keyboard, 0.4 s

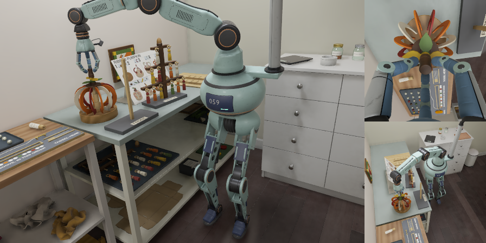R -482 268 1341, 1 100 0, 29 0 -96, 29, tips 0 -23 146, 19 11 147, -20 11 146. Base. Camera 1283, -3 40 92, 100 7 0

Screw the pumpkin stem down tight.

> q42
